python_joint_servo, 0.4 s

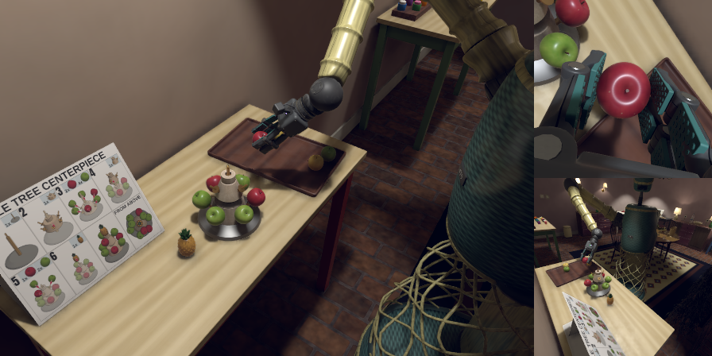R joints 131 35 34 132 40 52 97, 700 -152 176, 71 4 -71, 25 -95 20, 44. Torso joints 633. Camera 514 808 866, 13 -75 -65, -98 -20 3
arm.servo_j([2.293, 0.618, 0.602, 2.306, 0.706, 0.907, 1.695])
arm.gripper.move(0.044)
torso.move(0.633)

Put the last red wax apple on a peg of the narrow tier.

arm.servo_j([2.253, 0.458, 0.694, 2.399, 0.527, 1.122, 1.798])
arm.gripper.move(0.036)
